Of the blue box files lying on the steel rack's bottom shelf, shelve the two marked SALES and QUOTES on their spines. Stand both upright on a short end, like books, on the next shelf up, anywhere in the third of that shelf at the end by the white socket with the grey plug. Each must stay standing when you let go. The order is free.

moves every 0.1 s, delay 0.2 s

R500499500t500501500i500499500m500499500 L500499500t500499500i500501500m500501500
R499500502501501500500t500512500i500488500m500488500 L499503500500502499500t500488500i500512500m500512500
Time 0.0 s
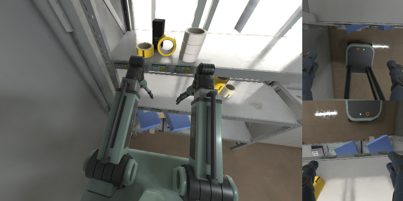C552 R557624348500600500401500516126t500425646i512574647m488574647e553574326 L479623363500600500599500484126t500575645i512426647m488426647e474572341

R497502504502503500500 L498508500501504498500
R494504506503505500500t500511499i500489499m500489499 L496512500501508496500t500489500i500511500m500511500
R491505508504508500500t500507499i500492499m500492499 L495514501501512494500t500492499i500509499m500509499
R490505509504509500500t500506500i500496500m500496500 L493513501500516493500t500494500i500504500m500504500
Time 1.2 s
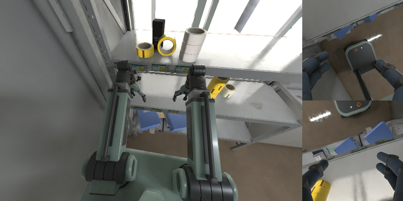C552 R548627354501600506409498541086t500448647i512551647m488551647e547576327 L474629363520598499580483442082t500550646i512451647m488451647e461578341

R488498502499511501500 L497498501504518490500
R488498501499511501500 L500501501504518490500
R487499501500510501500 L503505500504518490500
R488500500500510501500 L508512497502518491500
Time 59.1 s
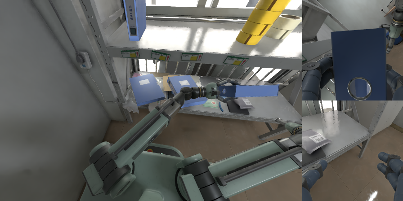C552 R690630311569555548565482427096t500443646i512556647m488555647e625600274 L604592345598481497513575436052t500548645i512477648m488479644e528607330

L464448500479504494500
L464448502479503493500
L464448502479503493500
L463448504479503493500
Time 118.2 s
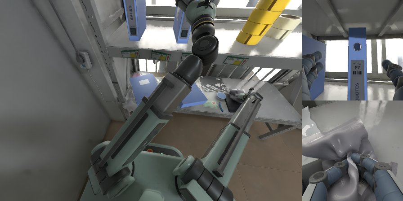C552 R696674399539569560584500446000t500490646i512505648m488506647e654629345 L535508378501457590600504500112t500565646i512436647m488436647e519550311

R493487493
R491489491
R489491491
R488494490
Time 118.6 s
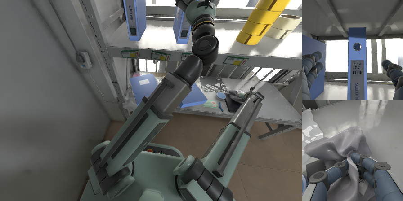C552 R695671397539570560584500446000t500490646i512505648m488506647e652626344 L535508378501457590600504500112t500565646i512436647m488436647e519550311

R488495490
R488497489
R488499489
R488502489
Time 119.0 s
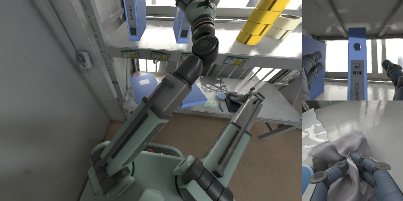C552 R691669394539569560584500445000t500491646i512505648m488506647e648624340 L535508378501457590600504500112t500565646i512436647m488436647e519550311

R489505490
R491507492
R494509495
R497507497
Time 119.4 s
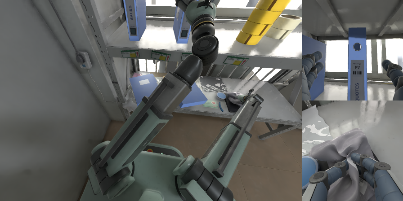C552 R687669390539569560584500446000t500491646i512505648m488506647e644625337 L535508378501457590600504500112t500565646i512436647m488436647e519550311

hold
hold
R499499500
hold
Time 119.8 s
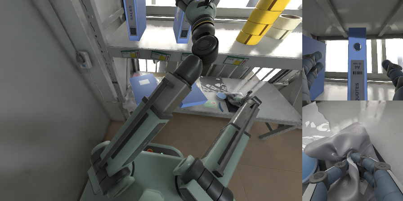C552 R686672388539569560584500446000t500491646i512505648m488506647e643627335 L535508378501457590600504500112t500565646i512436647m488436647e519550311

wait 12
Rt500501498i500500498m500501499
Rt500483501i500519501m500519501
Rt500469500i500534499m500531500
Rt500467499m500528500
Ri500525498m500526498
Rt500490499m500514499
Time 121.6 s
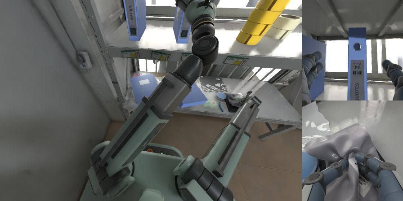C552 R685672388539569560584500446023t500478647i512518648m488519648e643627335 L535508378501457590600504500112t500565646i512436647m488436647e519550311

Rm500508499
hold
hold
hold
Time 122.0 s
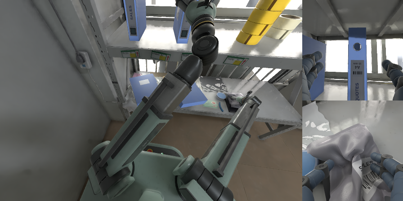C552 R685672388539569560584500446069t500456645i512542647m488542647e643627335 L535508378501457590600504500112t500565646i512436647m488436647e519550311

hold
R500498500
hold
hold
R500498500
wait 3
R499498500
hold
R499495499
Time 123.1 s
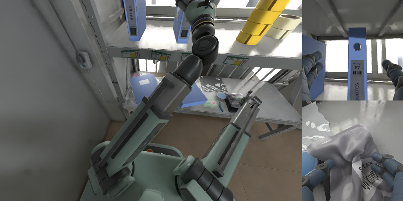C552 R686672388539569560584500446070t500456646i512543646m488543646e643627335 L535508378501457590600504500112t500565646i512436647m488436647e519550311

R498491498
R498487497
R497484496
R497482496
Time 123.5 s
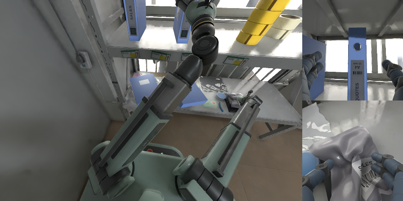C552 R685670388539570560584500446070t500456646i512543646m488543646e642626335 L535508378501457590600504500112t500565646i512436647m488436647e519550311

R497481495
R497481495
R497481495
R497481496
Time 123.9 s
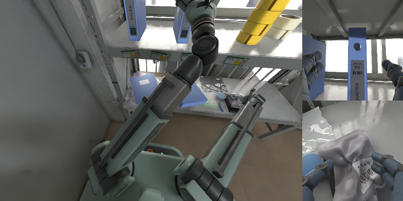C552 R684664386539570560584500446070t500456646i512543646m488543646e641621334 L535508378501457590600504500112t500565646i512436647m488436647e519550311

R497482495501500499500
R500483487503502499500
R505483477506504498500
R511484463508505497500
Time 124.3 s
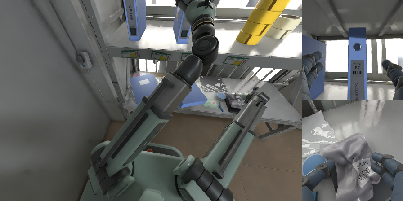C552 R683658385539569561584500445070t500456646i512543646m488543646e640616332 L535508378501457590600504500112t500565646i512436647m488436647e519550311

R515486453508506496500
R518488446507507496500
R520489445506507496500
R520489447506507496500
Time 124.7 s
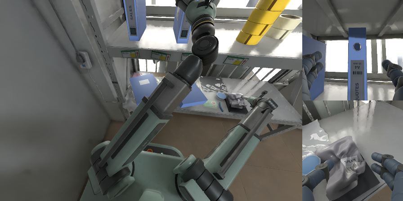C552 R687653371546562564580502440070t500456646i512543646m488543646e639614320 L535508378501457590600504500112t500565646i512436647m488436647e519550311

R519490450505506496500
R516491456504506497500
R513492462504505498500
R510494471503504498500
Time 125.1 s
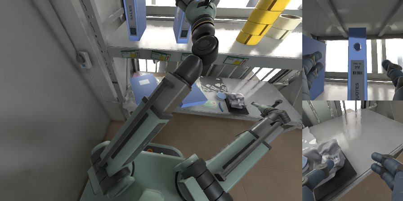C552 R694649353554555564575503434070t500456646i512543646m488543646e639615304 L535508378501457590600504500112t500565646i512436647m488436647e519550311

R507495479502503498500
R505497487
R502498494
hold
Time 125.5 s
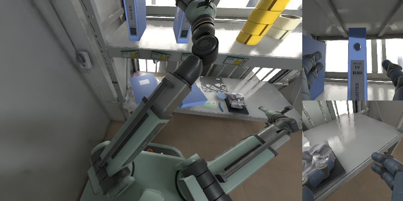C552 R698647343558552563572504431070t500456646i512543646m488543646e640615294 L535508378501457590600504500112t500565646i512436647m488436647e519550311

hold
hold
hold
hold
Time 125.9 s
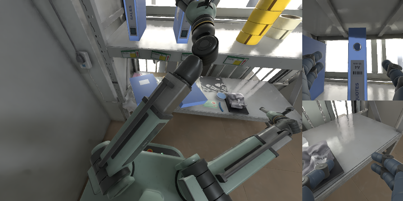C552 R698647342558552563572504431070t500456646i512543646m488543646e640615293 L535508378501457590600504500112t500565646i512436647m488436647e519550311

hold
hold
hold
hold
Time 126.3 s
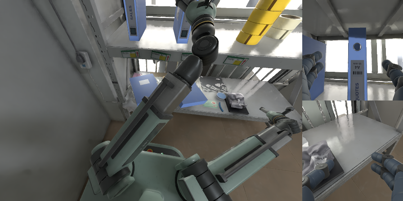C552 R698647342558552563572504431070t500456646i512543646m488543646e640615293 L535508378501457590600504500112t500565646i512436647m488436647e519550311

done
